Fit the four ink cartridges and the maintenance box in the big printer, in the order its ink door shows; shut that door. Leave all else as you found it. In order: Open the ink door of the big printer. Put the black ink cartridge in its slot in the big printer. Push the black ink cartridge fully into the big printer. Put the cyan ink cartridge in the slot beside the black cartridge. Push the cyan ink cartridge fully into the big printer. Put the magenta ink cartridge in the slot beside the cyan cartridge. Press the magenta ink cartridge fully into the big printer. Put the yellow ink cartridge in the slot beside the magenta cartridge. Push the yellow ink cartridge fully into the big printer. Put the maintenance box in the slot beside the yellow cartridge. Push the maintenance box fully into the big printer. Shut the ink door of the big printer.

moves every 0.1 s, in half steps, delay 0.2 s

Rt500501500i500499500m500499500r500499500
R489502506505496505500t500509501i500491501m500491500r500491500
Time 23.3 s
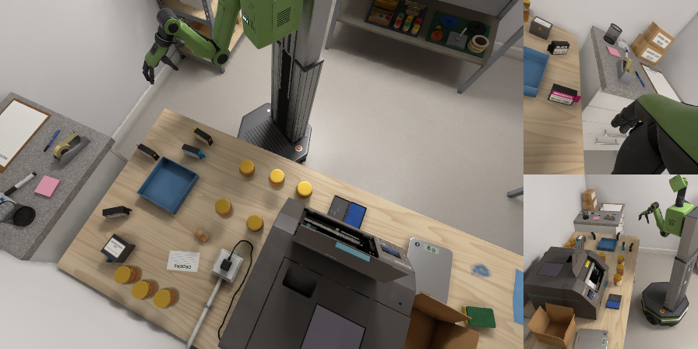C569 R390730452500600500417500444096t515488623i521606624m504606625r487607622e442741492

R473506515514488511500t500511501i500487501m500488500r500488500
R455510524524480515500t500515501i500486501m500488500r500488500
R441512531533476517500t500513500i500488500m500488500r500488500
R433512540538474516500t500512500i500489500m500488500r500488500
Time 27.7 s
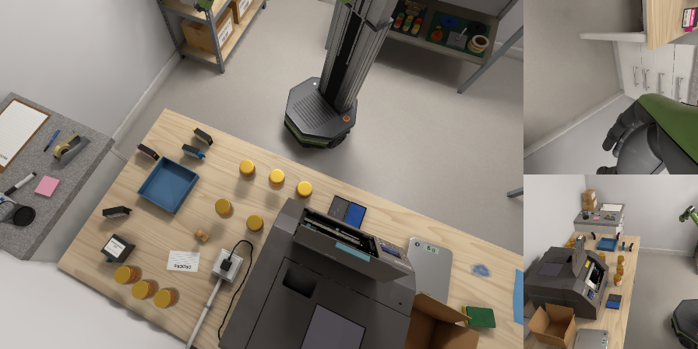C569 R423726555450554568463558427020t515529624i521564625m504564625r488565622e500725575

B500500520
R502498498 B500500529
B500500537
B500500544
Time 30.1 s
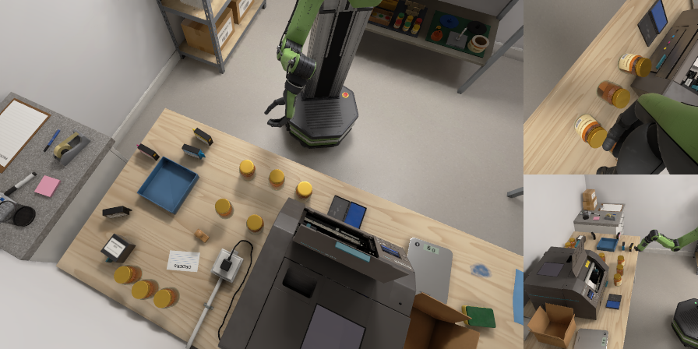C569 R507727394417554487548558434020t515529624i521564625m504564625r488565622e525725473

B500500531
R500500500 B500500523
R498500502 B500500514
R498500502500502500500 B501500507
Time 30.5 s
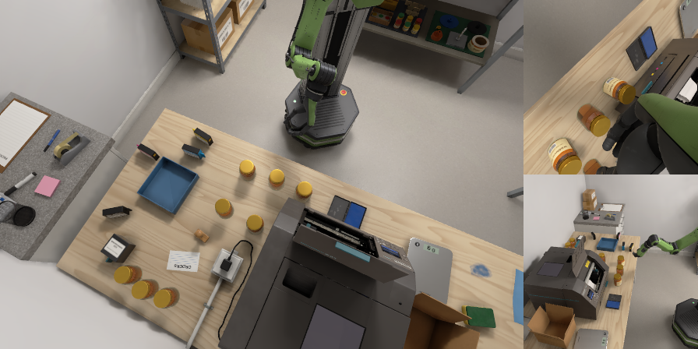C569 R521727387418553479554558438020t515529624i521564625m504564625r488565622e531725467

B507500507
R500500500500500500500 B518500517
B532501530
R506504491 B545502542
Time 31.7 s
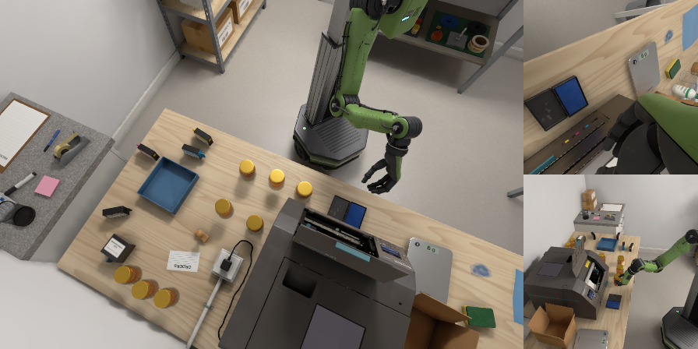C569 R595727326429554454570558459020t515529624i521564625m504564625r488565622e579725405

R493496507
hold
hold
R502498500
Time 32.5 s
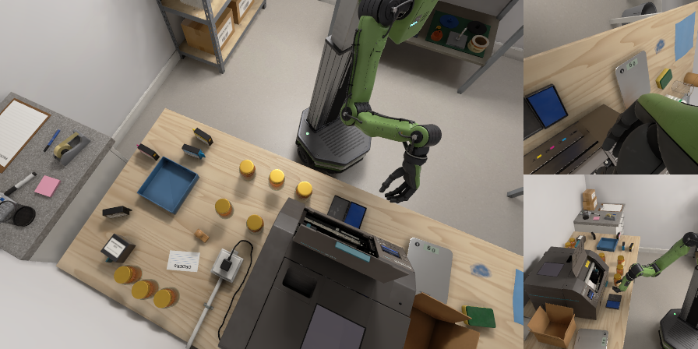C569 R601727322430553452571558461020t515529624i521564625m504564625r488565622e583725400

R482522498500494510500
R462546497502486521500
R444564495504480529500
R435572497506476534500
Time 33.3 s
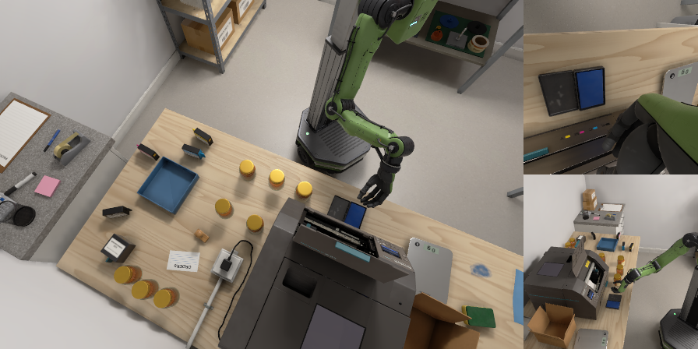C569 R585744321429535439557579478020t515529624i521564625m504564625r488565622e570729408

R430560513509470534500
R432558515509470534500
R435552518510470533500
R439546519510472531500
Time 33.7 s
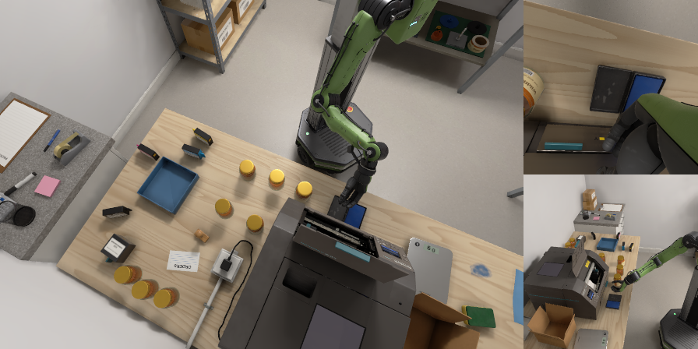C569 R569758323437521426537593495020t515529624i521564625m504564625r488565622e557730417

R447538518511476527500
R456532516510478522500
R465524511507482518500
R473518511506486513500
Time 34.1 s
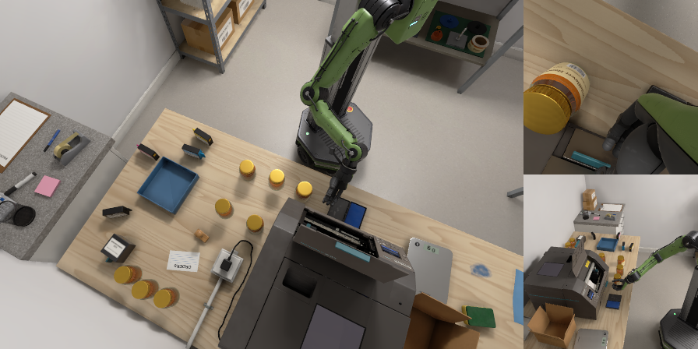C569 R556768327450514415514599509020t515529624i521564625m504564625r488565622e544727425

R487510506504492509500
hold
R502500500
hold
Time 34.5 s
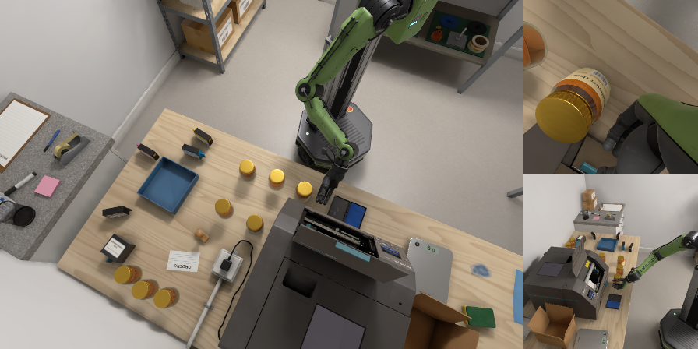C569 R553770328455514412506599512020t515529624i521564625m504564625r488565622e542726427

hold
hold
R491504482
R483510464498502500500
R479512461498502500500
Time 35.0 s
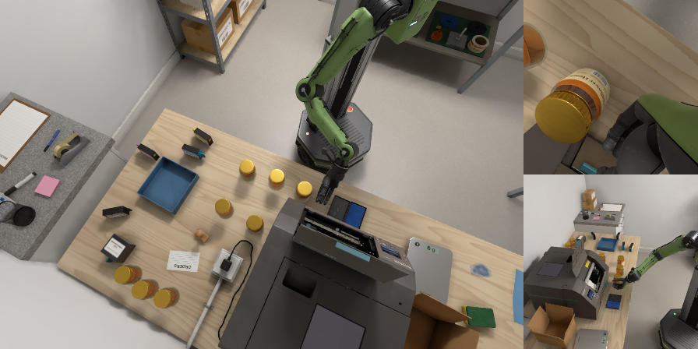C569 R553770328455514412506599512020t515529624i521564625m504564625r488565622e542726427

R482510466
R485506475498500500500
R490502480
R492500480
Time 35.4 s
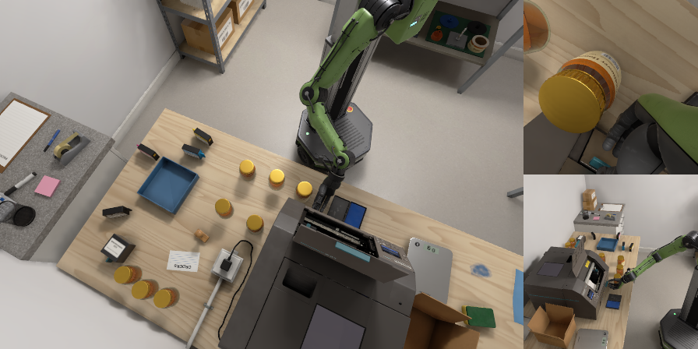C569 R548773319454512412506599510020t515529624i521564625m504564625r488565622e546726422

R491502482500500502500
hold
R499498496
Rt500498501
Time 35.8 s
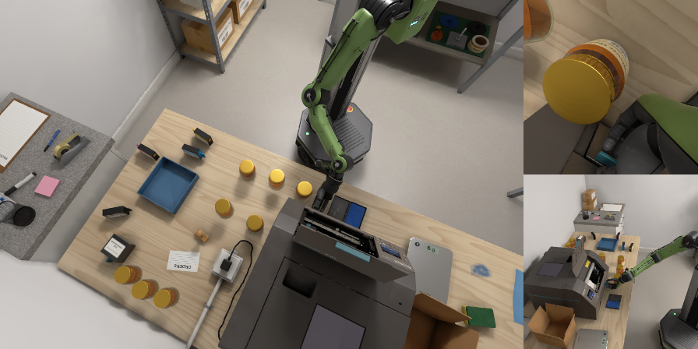C569 R546773316454511412505599510018t515531624i521564625m504564625r488565622e547726420

R499502496
R499502496t500501501i500497500m500496500r500495500
Rt500502500i500496500
Rt500503500i500496500m500495500r500494500
Rt500503500i500496500m500495500r500494500
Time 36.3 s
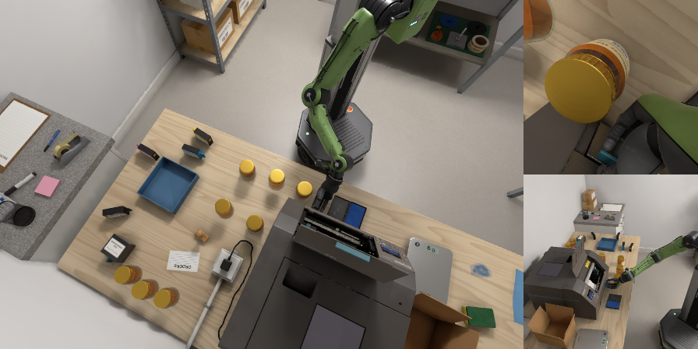C569 R546772316454511412505599510014t515532624i521562625m504562625r488561622e547726420

Ri500496500m500495500r500497500
Rt500502501i500496500m500499500r500500499
Rt500503501i500495500m500501500
Rt500503500i500497500
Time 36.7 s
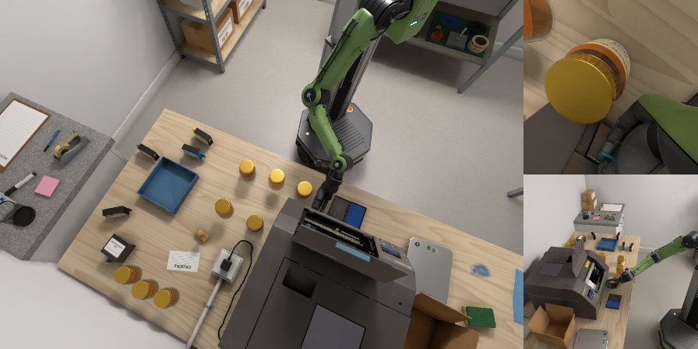C569 R546773316454511412505599510007t515535624i521558625m504558625r487558622e547726420

Rt500505500i500500499
Rt500505500i500500499
hold
Rt500506497i499493498m500498499
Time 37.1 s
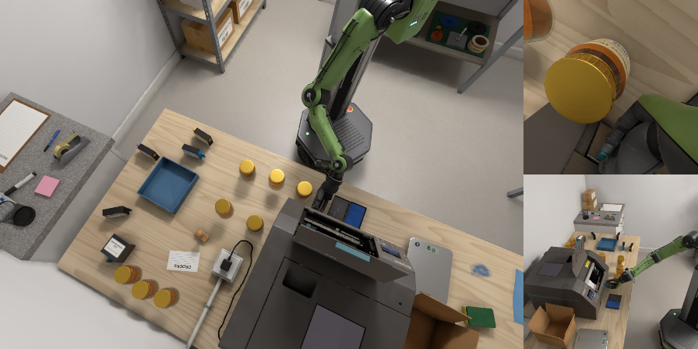C569 R546773316454511412505599510004t516539624i521557626m504559625r487559621e547726420

Rt502521490i499484494m500493497r500497499
Rt504533481i498477490m501488495r501495498
Rt505536478i498477489m501489495
R503502505t505536478
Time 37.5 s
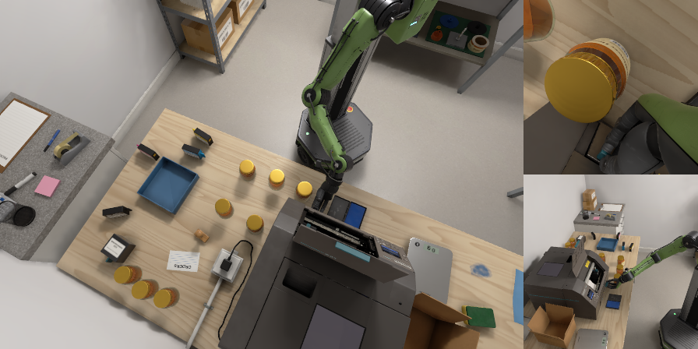C569 R546773316454511412505599510000t516542624i522556625m504557624r487558621e547726420

R504504511500500498500i496477489
R507506518
R510508522502500498500
R512510523504500499500
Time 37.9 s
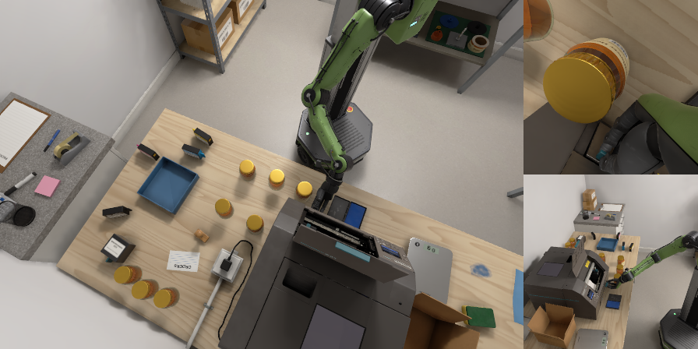C569 R546773316454511412506599510000t516542624i522555625m505556624r488557621e547726420

R510512520
R510514520504500499500t505534480i498475487m500489494r500495498
R512516523504502499500
R511516518504502499500
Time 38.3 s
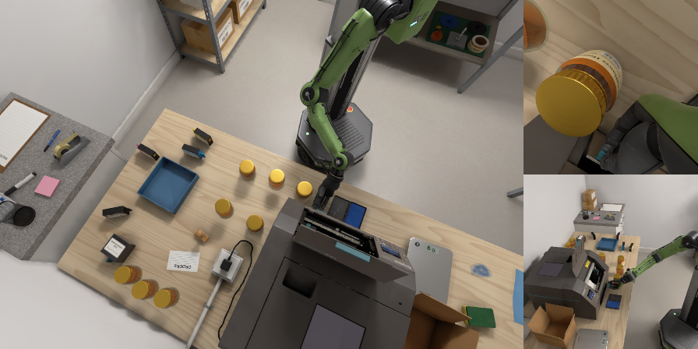C569 R548774320454513412507599511000t516543623i521557626m505558625r488559622e546727423

Rt505534480r501493497
R508512512
hold
Rt504526486i499480491m500491495r501494498
Rt501509497i500493498m500497499r500498499
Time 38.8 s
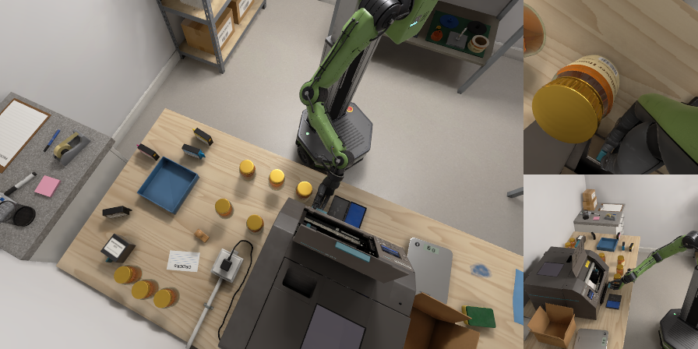C569 R549775321454513412507599511000t515543623i521557626m504558626r487560622e545727424

Rt500499500i500501500m500501500r500501500
Rt500498500i499502500m500502500r500502500
Rt500497500i499503500m500503500r500504500
Rt501497500i499504500m500504500r500505500
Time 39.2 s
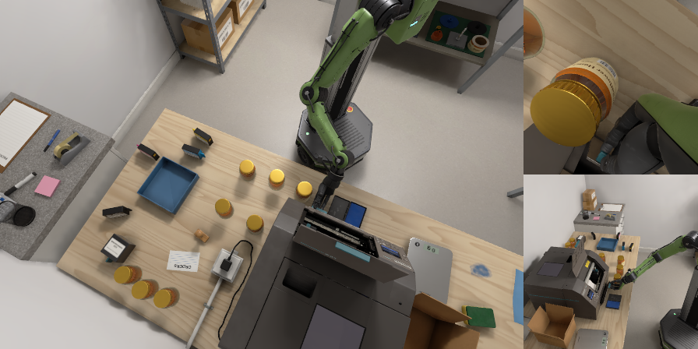C569 R549776322454514412507599512004t515540624i521559626m504560626r487561622e546727424

Rt501490500i500506499m500505499r500505500
Rt500489500i500504499m500503499r500501500
Rt500489501
Rt500496501
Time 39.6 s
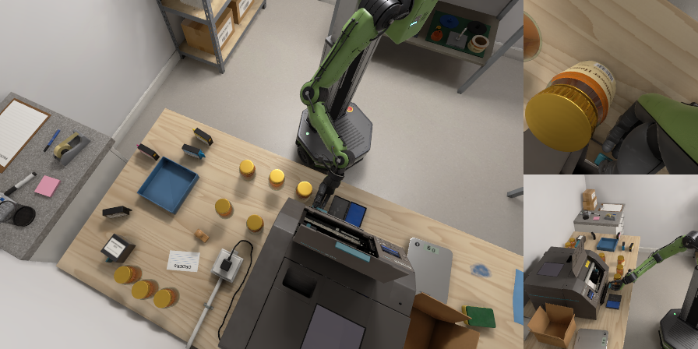C569 R549776323454515413507599513017t515532624i520564626m504564625r487566622e546728424

R500500498t500500501
R500498490504506501500t500502500i501499500
R502498480508512502500
R504498478508514500500
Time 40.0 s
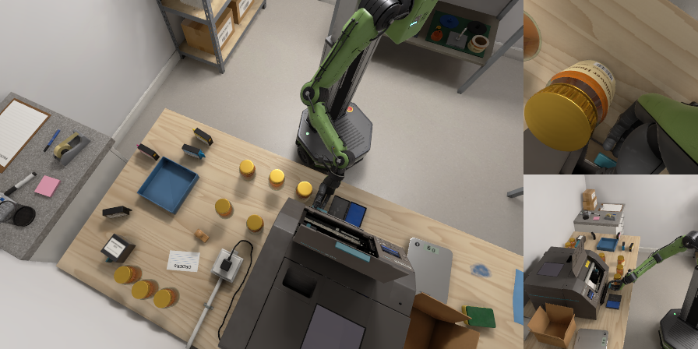C569 R549776322452516414507599514021t515528625i521565625m504565625r487565622e547728423

R505500483510516500500
R507502493513516498500
R507504504515518499500
R508506510518518500500
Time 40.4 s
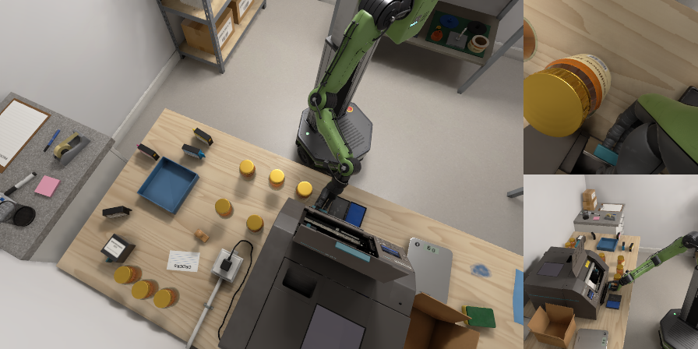C569 R550777319443522421510597521020t515529624i521564625m504565625r487565622e556729416

R508506512518516500500
R506506509520514502500
R504508511520514502500
R504506511520512500500
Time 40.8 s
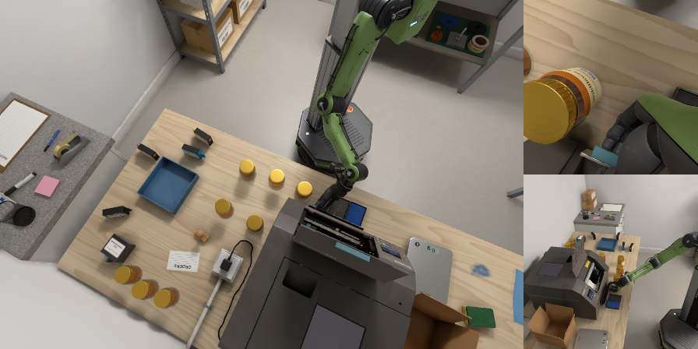C569 R551778321435531431513594531020t515529624i521564625m504565625r487565622e561729412

R508506512522510500500
R510504510522510500500
R512502511523510498500
R507504507519510498500
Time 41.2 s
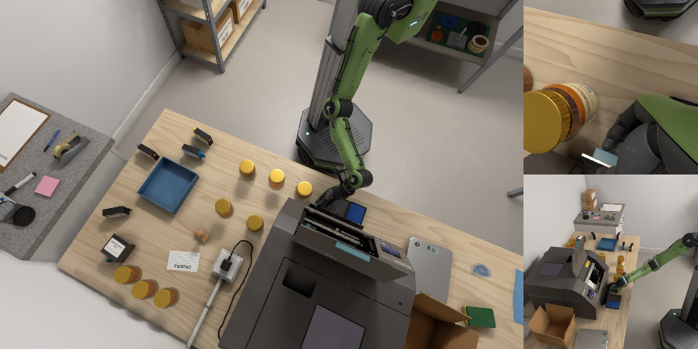C569 R552780324429542444516587546020t515529624i521564625m504565625r487565622e569726405

R502508502517510497500
R500510502517510497500
R504508503515510495500
R507506505515508495500
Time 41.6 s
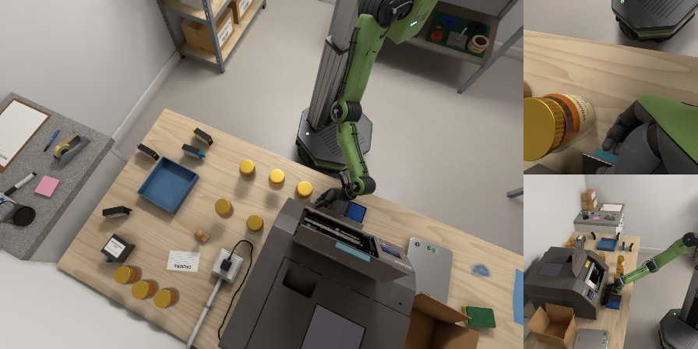C569 R553782326426551456521580557020t515529624i521564625m504565625r487565622e576722398

R507504507515508495500
R508504510515506495500
R510502510515504495500
hold
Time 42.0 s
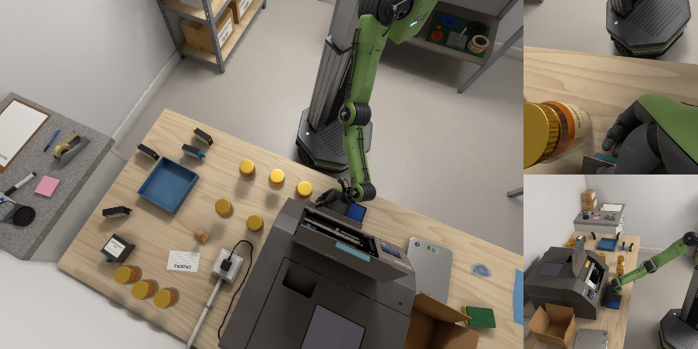C569 R554784328426558467527572564020t515529624i521564625m504565625r487565622e581716392

R504500503502502498500
hold
hold
hold
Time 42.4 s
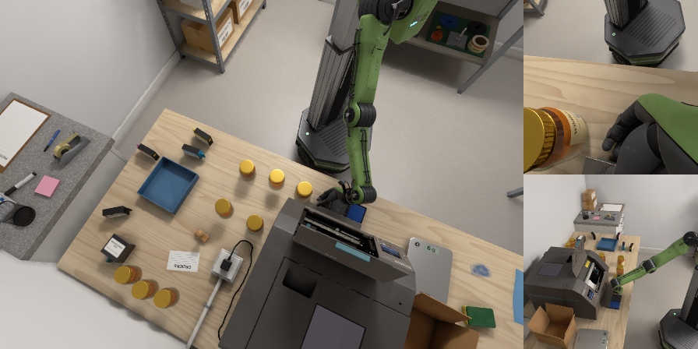C569 R555784329426560470529569567020t515529624i521564625m504565625r487565622e582714390

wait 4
R496488497495498503500t500492500i500509500m500508500r500509500
R493476495490496508500t500483500i500517500m500517500r500515500
R494468499486496509500t500476500i500524500m500521500r500521500
R497466504486494509500t500480500i500519500m500519500
R500464510486492509500r500512499
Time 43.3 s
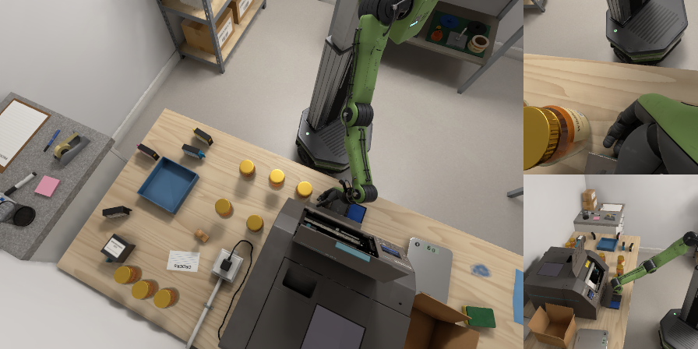C569 R555780328425556466526573563043t515518625i521576626m504576625r487576622e578719395

R505462515486492507500
R512460521484494507500
R520460524483494505500
R545462519474498497500
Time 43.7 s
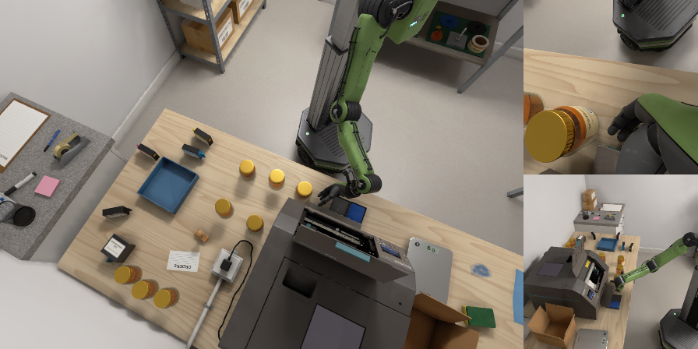C569 R556772329424548456518581556074t515502624i522591626m504591625r487591621e571725403

R569462512464506487500
R584462510459510480500
R587462511460512474500
R587460513461514470500
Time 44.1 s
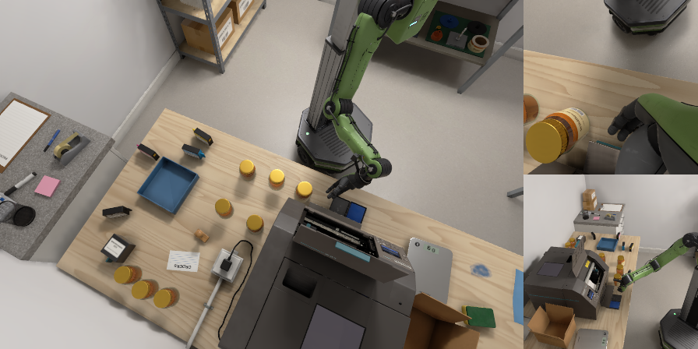C569 R565765332425541448521589541074t515502624i522591626m504591625r487591621e569729409

R584458517464514466500
R579456524466514465500
R574454527467514463500
R569452532469514461500
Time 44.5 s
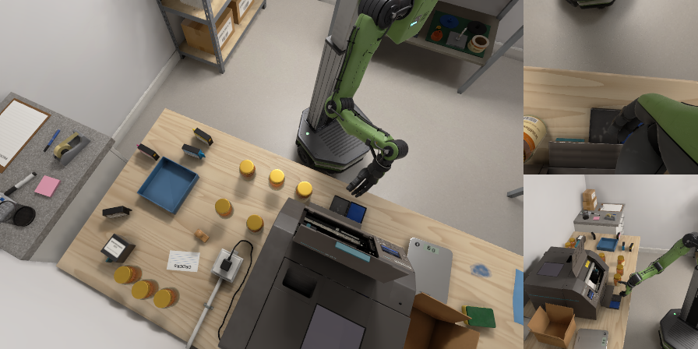C569 R583756335429541443543589511074t515502624i522591626m504591625r487591621e571733414

R564452535473514462500
R557456534478512465500
R545462529482510468500
R534470525487508475500
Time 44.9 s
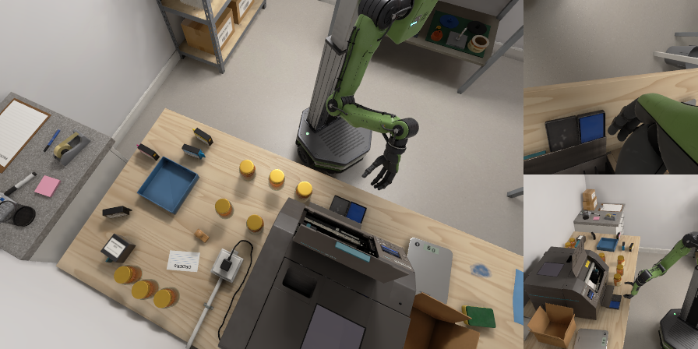C569 R599746342435547440567573486074t515502624i522591626m504591625r487591621e574737419

R525476519490506480500
R514486511
hold
R500500500500500500500
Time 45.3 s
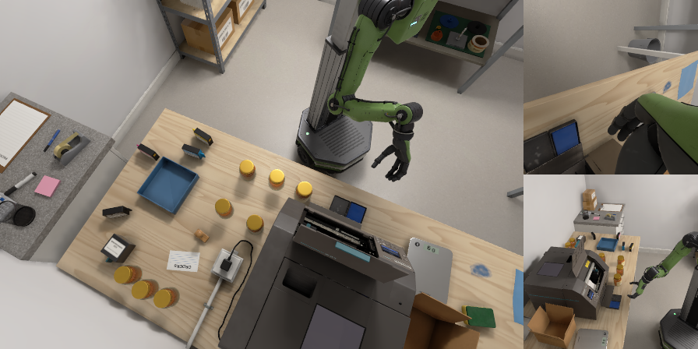C569 R608739348442553438579555473074t515502624i522591626m504591625r487591621e576739422

R500500500
hold
B500500504
B500500511
B500500520
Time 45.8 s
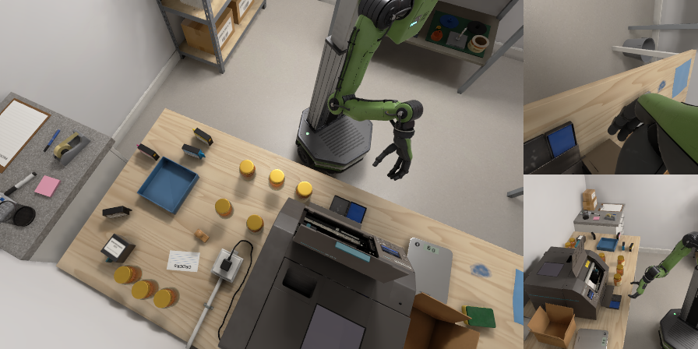C569 R608738348442553438579555473074t515502624i522591626m504591625r487591621e576739422

B500500528
R502500500 B500500535
B499500542
R502500500 B499500549
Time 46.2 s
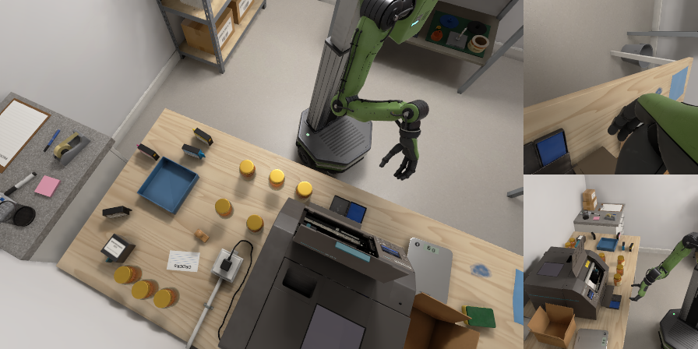C569 R618738348446553435581555478074t515502624i522591626m504591625r487591621e582739419

B500500556
B500500562
B499500566
R502500500500500500500 B499500571
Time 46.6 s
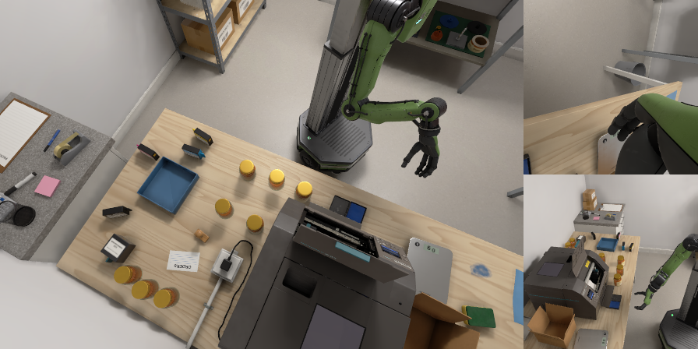C569 R641738350457553427583555491074t515502624i522591626m504591625r487591621e595739414

B499500575
B499500578
B499500580
B499500583
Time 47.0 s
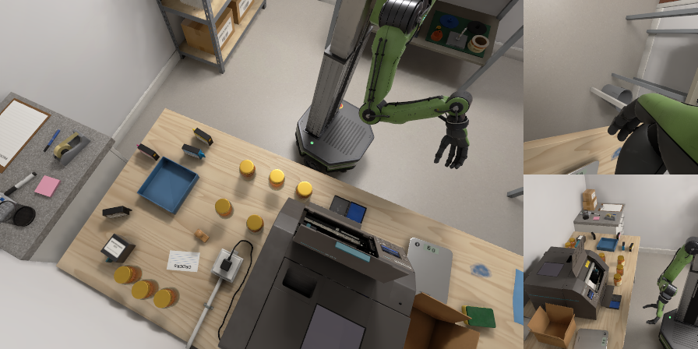C569 R672738358474554420583555510074t515502624i522591626m504591625r487591621e614739412

B499500584
B499500584
B499500583
B499501581
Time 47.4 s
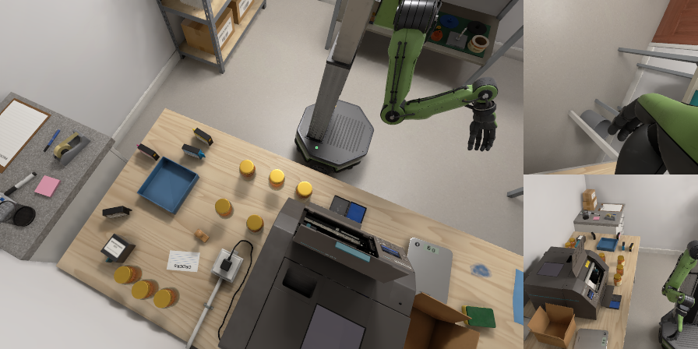C569 R700739373492554416579555527074t515502624i522591626m504591625r487591621e630739413

B499501579
B499501576
B499501572
B499501568
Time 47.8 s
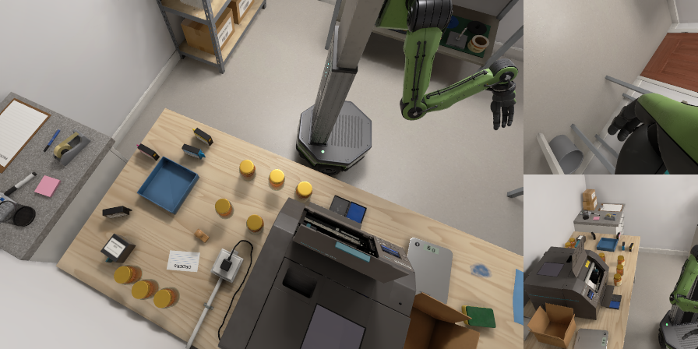C569 R730739401515554417569555548074t515502624i522591626m504591625r487591621e654739420

B499501563
B499501557
B499501551
B499501544
